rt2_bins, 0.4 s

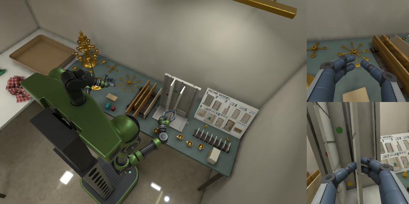R 581 -230 1003, 100 1 4, 1 -100 -3, 3, tips 0 -9 144, 12 11 147, -12 10 146. L 519 337 972, 85 -13 -52, -14 -99 2, 13, tips 0 15 146, 12 -14 146, -12 -14 146. Base. Camera -175 -521 2276, 47 30 -83, 61 -79 6

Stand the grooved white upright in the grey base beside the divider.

0 129 136 127 121 123 129 255 128 128 128 128 128 128 128 128 128 128 128 128 128 128 128 229 128 128 128 128 128 128 128 128 128 128 128 128
